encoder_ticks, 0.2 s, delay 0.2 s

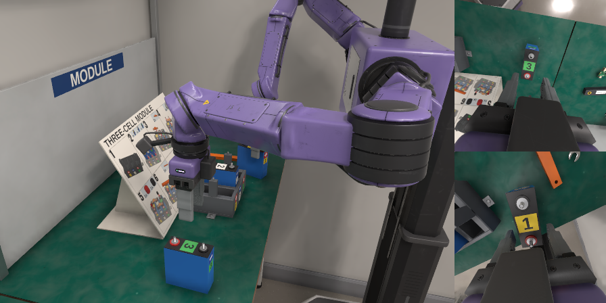R joints 132 15 21 129 -67 -30 107, 358 -165 898, 0 0 -100, -37 -93 0, 64. L joints 122 80 53 115 -56 -99 -121, 437 368 1012, 0 -1 -100, 8 100 -1, 46. Torso joints 819. Base. Camera 250 955 1435, 18 -88 -44, -98 -21 3
3551,2213,2288,3512,1285,1703,3265,64,3439,2954,2650,3356,1407,916,677,46,819,0,0,2048

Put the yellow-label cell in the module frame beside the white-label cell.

3551,2213,2288,3511,1285,1703,3265,30,3439,2954,2650,3355,1407,917,676,46,819,0,0,2048
